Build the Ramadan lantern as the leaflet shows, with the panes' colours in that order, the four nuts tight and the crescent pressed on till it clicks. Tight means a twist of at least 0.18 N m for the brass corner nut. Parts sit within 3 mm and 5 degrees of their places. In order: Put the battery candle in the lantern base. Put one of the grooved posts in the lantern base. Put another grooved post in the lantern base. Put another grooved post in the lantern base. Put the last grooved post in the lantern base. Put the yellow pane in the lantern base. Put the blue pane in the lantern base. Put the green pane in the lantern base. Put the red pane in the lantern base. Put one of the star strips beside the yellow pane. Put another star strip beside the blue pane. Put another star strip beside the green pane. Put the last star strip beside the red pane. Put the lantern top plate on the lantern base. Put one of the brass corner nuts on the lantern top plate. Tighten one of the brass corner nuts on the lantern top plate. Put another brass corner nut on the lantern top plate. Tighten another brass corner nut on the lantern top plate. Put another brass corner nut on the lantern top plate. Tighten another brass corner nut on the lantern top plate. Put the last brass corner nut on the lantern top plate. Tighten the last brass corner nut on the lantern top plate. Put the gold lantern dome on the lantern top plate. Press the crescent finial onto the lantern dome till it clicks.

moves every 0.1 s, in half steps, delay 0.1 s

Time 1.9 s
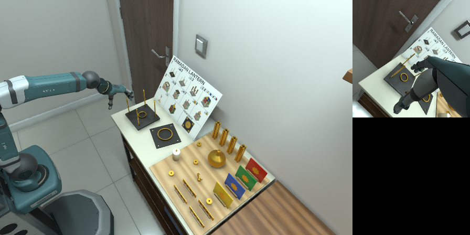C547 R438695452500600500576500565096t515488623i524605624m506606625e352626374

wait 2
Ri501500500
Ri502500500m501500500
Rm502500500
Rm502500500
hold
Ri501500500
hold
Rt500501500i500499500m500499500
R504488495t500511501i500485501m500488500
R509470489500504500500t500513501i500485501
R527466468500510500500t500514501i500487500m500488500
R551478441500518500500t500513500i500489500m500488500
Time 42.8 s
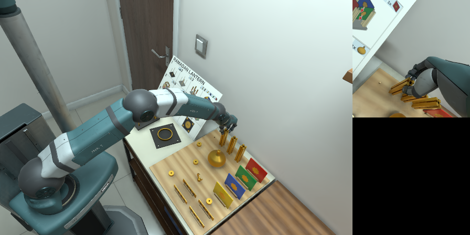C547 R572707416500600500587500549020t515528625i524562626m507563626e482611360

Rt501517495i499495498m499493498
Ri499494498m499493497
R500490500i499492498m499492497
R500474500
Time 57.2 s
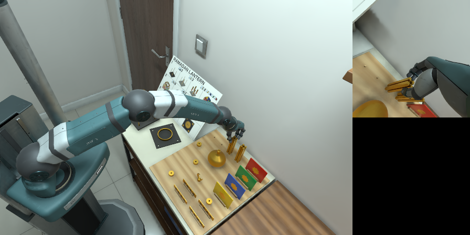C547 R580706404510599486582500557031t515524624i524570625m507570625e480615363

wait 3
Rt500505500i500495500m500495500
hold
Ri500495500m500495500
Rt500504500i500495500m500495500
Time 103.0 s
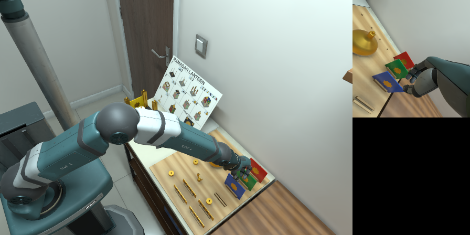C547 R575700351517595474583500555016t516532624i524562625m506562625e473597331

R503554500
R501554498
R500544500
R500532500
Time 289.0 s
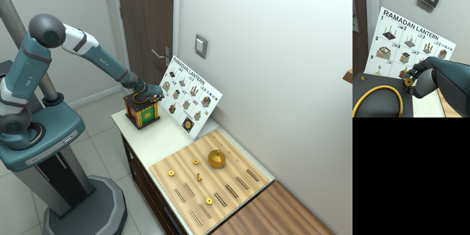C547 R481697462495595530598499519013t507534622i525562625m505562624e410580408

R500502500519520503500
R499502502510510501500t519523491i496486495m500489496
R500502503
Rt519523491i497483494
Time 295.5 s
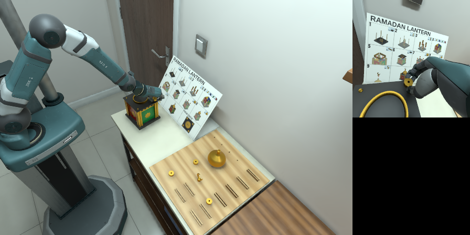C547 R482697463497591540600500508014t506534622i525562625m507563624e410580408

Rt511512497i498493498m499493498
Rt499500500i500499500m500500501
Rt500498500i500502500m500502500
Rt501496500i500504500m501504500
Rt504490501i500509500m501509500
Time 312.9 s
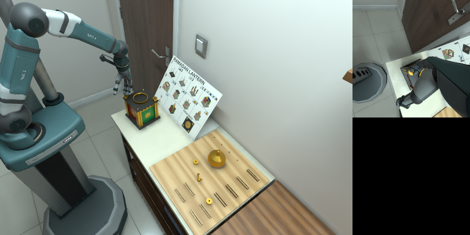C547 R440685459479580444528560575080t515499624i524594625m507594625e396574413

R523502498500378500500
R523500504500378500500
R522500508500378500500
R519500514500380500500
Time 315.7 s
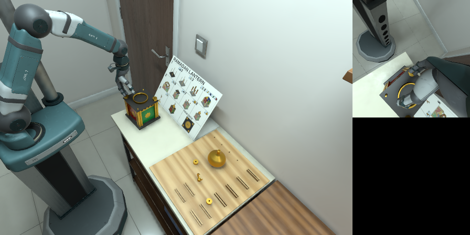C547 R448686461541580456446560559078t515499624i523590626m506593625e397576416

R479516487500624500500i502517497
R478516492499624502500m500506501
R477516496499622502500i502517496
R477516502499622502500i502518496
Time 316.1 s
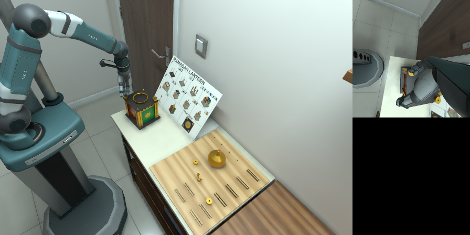C547 R442686459494581441510559580079t515499624i523591626m507594625e397576414

R478516507497622503500
R481516513499622504500i503518496
R486518517498620506500
R489516519498620506500
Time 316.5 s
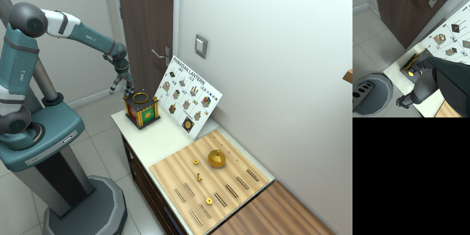C547 R436687462453582467566558547079t515499624i523592625m507594625e396574412

R493516520498618506500i503518496
R497516521498618506500i503518496
R500516521498618506500i503519496
R506518521498616506500
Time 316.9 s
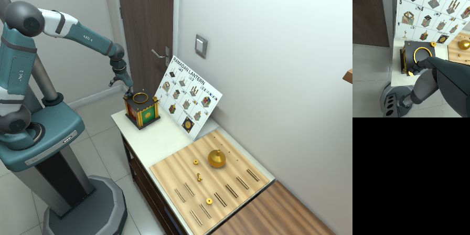C547 R435686469442581514579559485079t515499624i524593625m507594625e395573411

R511518518499616504500
R515520516499618504500
R518520513499618504500i503519495
R518520510497616503500m499505500
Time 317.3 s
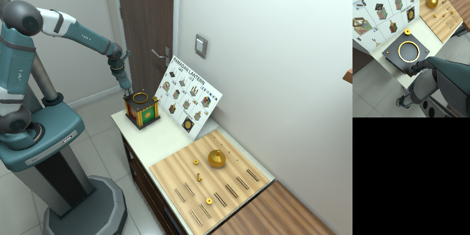C547 R439686474469580552543561433079t515499624i524592626m507594625e394573412

R520520504497616503500i503520494
R520520501499614502500
R517520499500596500500
R511516496500572500500
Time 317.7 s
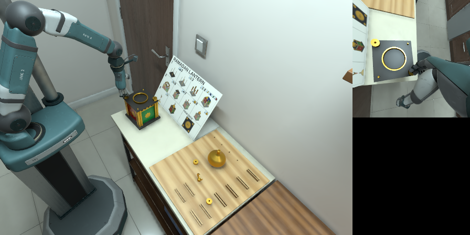C547 R445686475514580559482560422080t515499624i524593625m506594625e394574413

R507502495500540500500i502520495
R501488498500512500500
R497486500501482498500m500503500
R490494502501454498500i500506498m500497500
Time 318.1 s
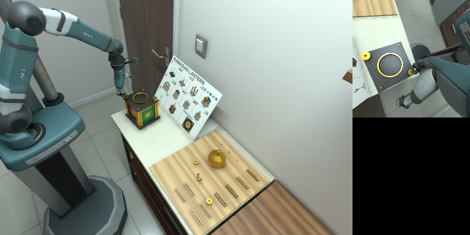C547 R447685474525580554465559427090t515499624i526609622m506599626e394574414

R485498503501424498500i498487504m501495500
R480500501501400498500i498483505
R479500497501388498500i498486504
R478500494500386500500i499493501
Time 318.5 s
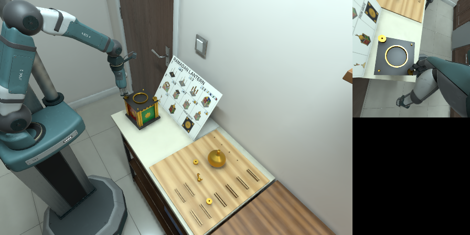C547 R442684475492580560511560421082t515500624i524598625m507594626e393573412

R481502489500386500500
R482502484500384500500
R484500481500386500500
R487500481500386500500
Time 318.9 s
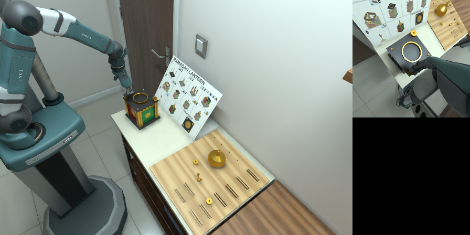C547 R437685472451580536565560453080t515499624i524594625m507594626e393572411

R493502478500384500500
R498502477500384500500
R504500477500384500500
R507500477500384500500
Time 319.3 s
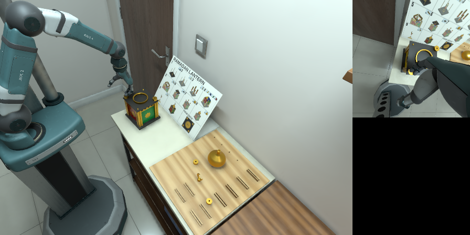C547 R435685465441580489579560515080t515499624i524594625m507594626e395573411

R511502478500384500500
R516502482500382500500
R519500487500380500500
R519500490500380500500
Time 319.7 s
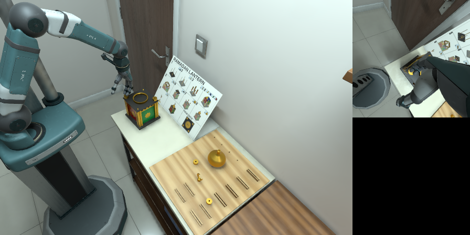C547 R439685460468580449543560568080t515499624i524594625m507594626e396574412

R522500496500380500500
R524502500500380500500
R523502504500380500500
R522500508500380500500
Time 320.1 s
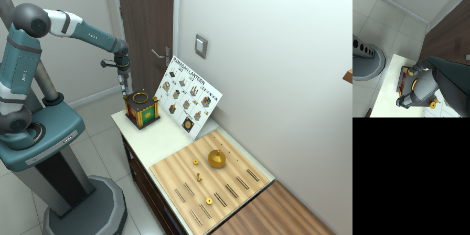C547 R445685459517580443477560577080t515499624i524594625m507594626e397575414

R518500513500380500500
R516500519500378500500
R510500522500378500500
R507500522500380500500
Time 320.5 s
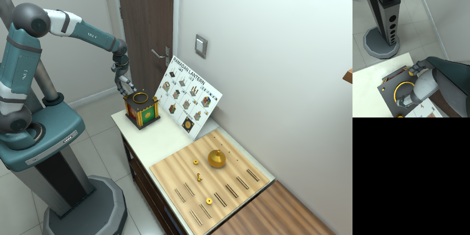C547 R450685463555580476427560533080t515499624i524594625m507594626e396576415

R502500523500380500500
R497500521500382500500
R494500519500404500500
R494502513500430500500
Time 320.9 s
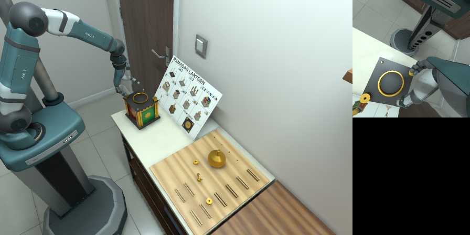C547 R451685470555580524427560469080t515499624i524594625m507594626e395575415

R496514507500462500500
R497524503500486500500
R500520500
hold
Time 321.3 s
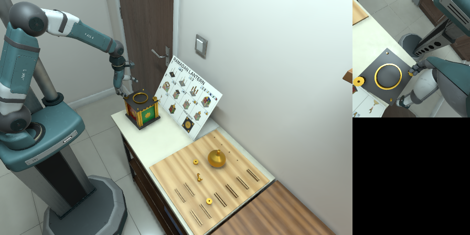C547 R449687471548580536436560452076t515499624i523590625m507591625e395575415

Ri501506500m500504500
Ri501507500m500505500
R503512503503504497500i501508500
R506512500503524497500i501509499m500506500
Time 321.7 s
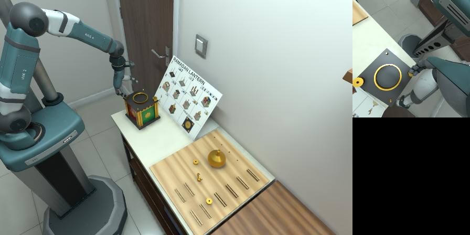C547 R449687471548581535436559452076t515499624i523589626m507591625e395575415

R508514494501550498500i501510499
R509514487501582498500i501512498m499506500
R509514481503606497500m499507500
R504514477503620497500i501514498
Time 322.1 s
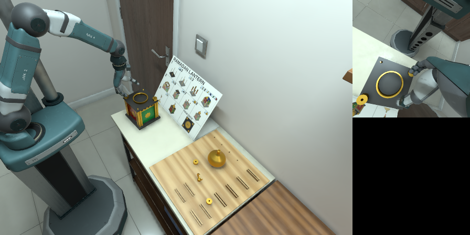C547 R450687468558580513422559481076t515499624i523589626m506592625e395576416

R500514476501622498500i502514498
R494514476501624498500i502515498m500507501
R491516477501624498500
R486516480500624500500i503516497m500507501
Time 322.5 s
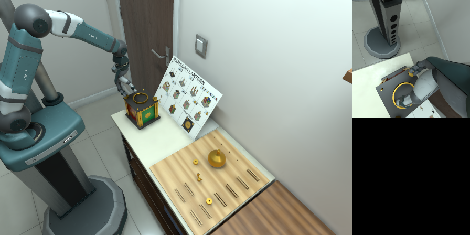C547 R449687462549580465435560546077t515499624i523590626m506593625e397576416

R483516483500624500500i503516497
R479516487500622500500i503517497
R477516490499622502500
R476516498499624502500i503517497
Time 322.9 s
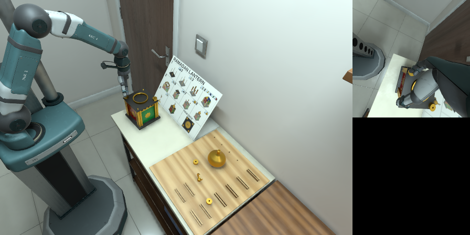C547 R444687459507580441492559580078t515499624i523591626m507594625e397576415

R476518503497622503500i503518496
R478518507497622503500
R480518511497620503500i503519495
R484518515499620504500
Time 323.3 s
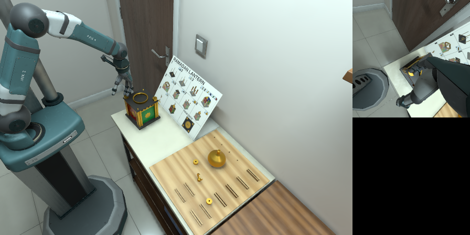C547 R438687461461581457555558560079t515499624i523591626m507594625e397575413

R487518518498620506500i503519495
R493516520498620506500i503519495
R497516521498618506500i503519495
R503518521498616506500
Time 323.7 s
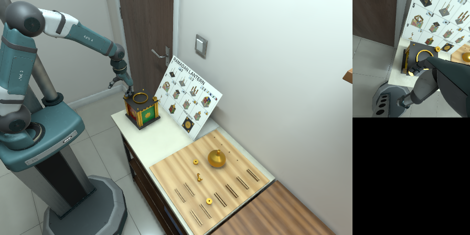C547 R435687467441581502581558501079t515499624i524593625m507594625e395573411

R506518521498616506500i503519495m499505501
R510518519498616506500
R514518517498618506500
R518518513497618503500
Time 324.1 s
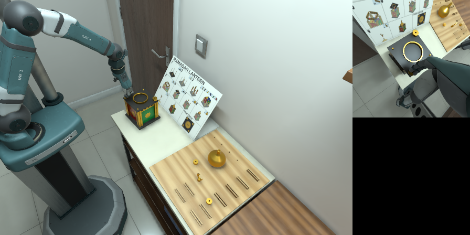C547 R438687473459580545556560443079t515499624i524593625m506594625e394573412

R519518509497616503500
R520518504499618502500
R521518500499614502500
R517518496500596500500i503519496
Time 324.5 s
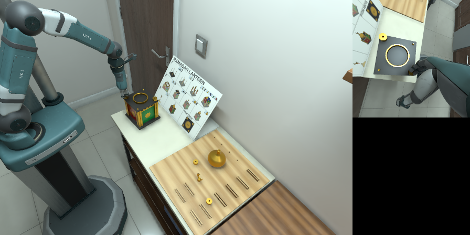C547 R444687475503580560497560420079t515499624i524593625m506594626e394573413

R512516495500572500500
R507502495500542500500
R501488498500512500500i502520495
R497488500501480498500
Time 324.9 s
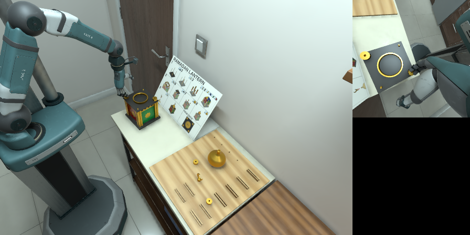C547 R447686474527580553464559428084t515499624i525599625m506598626e394574414

R492494501501454498500i500504498m501497499
R485498503501424498500i498487503m501495499
R479500503501400498500i498484504
R479502497501388498500i498488503
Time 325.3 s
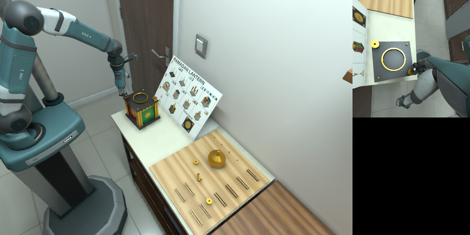C547 R444685475504580560494560420085t515499624i525603623m507595625e393573413

R478500492500384500500i499494501
R479500487500386500500
R481500486500386500500
R485502484500386500500
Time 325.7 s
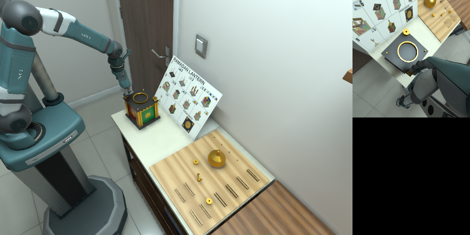C547 R438685473460580545554560441080t515499624i524594625m507594625e393572411

R489502480500386500500
R494502476500386500500
R498500477500384500500
R503500479500384500500
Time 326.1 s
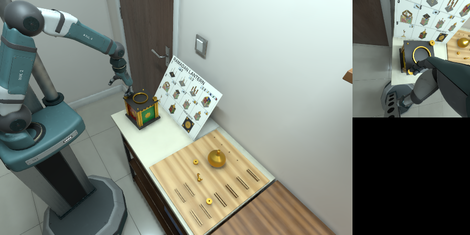C547 R435685467440580502580560498080t515499624i524594625m507594625e394573411

R506500478500384500500
R511502478500382500500
R516502482500382500500
R519500487500382500500
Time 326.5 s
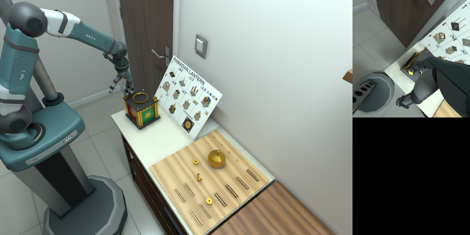C547 R437685461458580457556560558080t515499624i524594625m507594625e396574412

R521500491500380500500
R524502494500380500500
R523502498500380500500
R523500504500380500500
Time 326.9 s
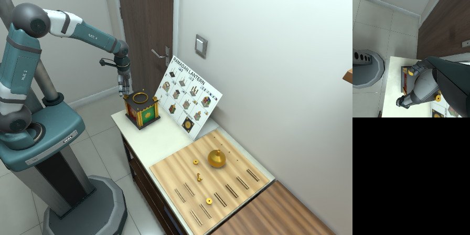C547 R443685459505580440494560580080t515499624i524594625m507594625e397575414

R522500508500380500500
R519500514500380500500
R516500519500378500500
R510500522500378500500
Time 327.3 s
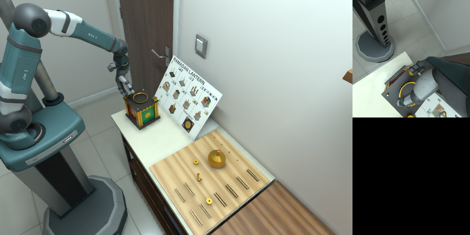C547 R449685462548580464436560548080t515499624i524594625m507594625e396576415

R506500521500380500500
R502500523500380500500
R497500521500384500500
R494500519500404500500
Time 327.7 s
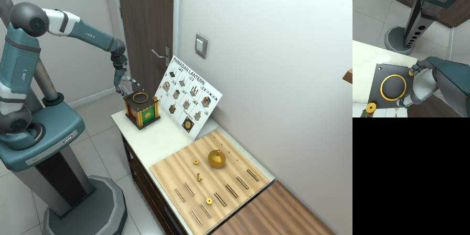C547 R451685468559580513422560483080t515499624i524594625m507594625e395575415

R494502513500430500500
R496514507500462500500
R497524503500486500500
R500520500
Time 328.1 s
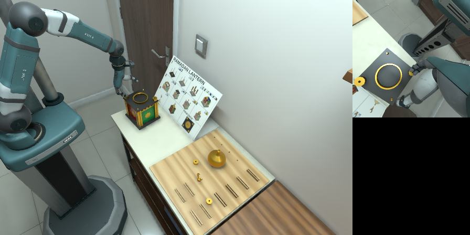C547 R450687471548580536436560452079t515499624i524592625m507594625e394575415

hold
Ri500506500
Ri501507500m500504501
R505512504503504497500i501508500m500505501
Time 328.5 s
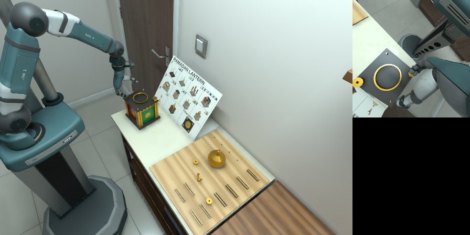C547 R449687471547581535436559451076t515499624i523589626m506591625e395575415

R506512500503524497500i501509499
R510514495503550497500i501510499m500506500
R510514488501582498500i501511498
R509514481501606498500i501512498
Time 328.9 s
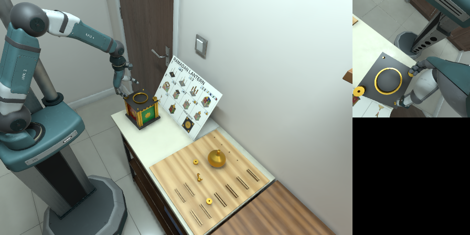C547 R450687470554580524427559467076t515499624i523589626m507592625e395575416

R504514477503620497500i501513498m500506500
R501514474503624497500i501513498
R495514475501624498500i501514498m500506501
R491516477500624500500i502515498m500506501
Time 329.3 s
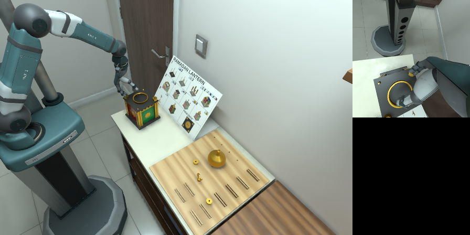C547 R450687464555580477426560531077t515499624i523590626m506593625e396576416

R486516480500624500500m500506501
R483516483500624500500i502515497m500506501
R479518487500624500500i502516497
R478518492499622502500i503516497
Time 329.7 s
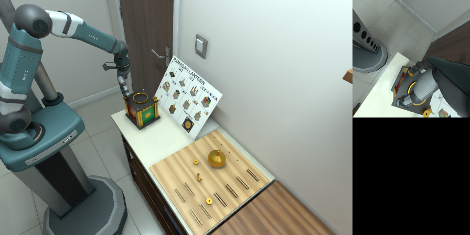C547 R445687460519580443476560576078t515499624i523591626m506594625e397576415

R477516496499622502500i503517496
R477518502497622503500
R479518506497622503500i503517496
R481516510499622504500i503518496
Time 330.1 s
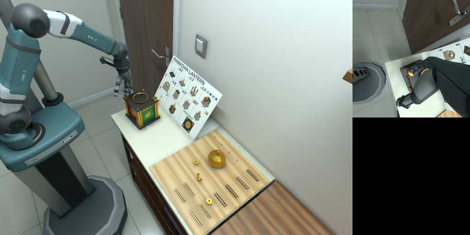C547 R439687460471581449541558570079t515499624i523591626m507594625e397575414

R484516515499620504500
R487516518498620506500
R493516520498618506500i503518495
R497516521498618506500i503519495
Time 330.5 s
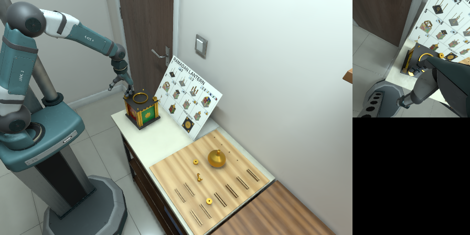C547 R435687465443581489579558518079t515499624i524592626m507594625e395574412

R503516521498618506500
R506516521498618506500
R510516519498618506500m499506501
R513518516499618504500i502519496
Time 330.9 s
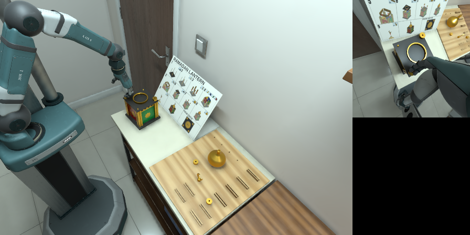C547 R436687471452580535567560455079t515499624i524593625m507594625e394573411

R518518513497616503500i502519496
R519518509497618503500
R521518503499618502500
R521520500499614502500i502520495
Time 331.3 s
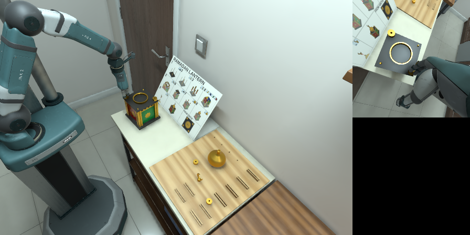C547 R442687475491580560513560421079t515499624i525593626m506595625e394573413

R518518497500596500500i501520495
R514518496500572500500m501505501
R508520497501542498500i501520495m501504501
hold
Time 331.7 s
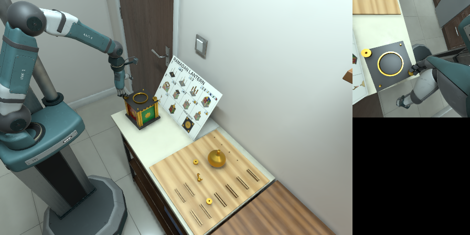C547 R446687474525580554466560427080t515499624i524593626m506595626e394574414

hold
Ri501521494m501504500
R500518500t500508500i500507498m501497500
R500512500t500514501i500493500m501489500
R502502501t500514501i500489500m501489500
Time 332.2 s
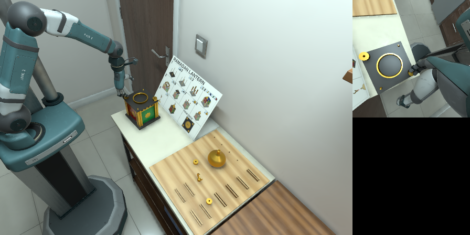C547 R447687474527580553464559428074t515503624i524591625m506592626e394574414

R502492504t500512500i500488500m500503499
R500484500501498498500t500509500i500489500
R498488496504482495500t500508500i500489500
R501498493507462492500t500499500i499500500m500493500
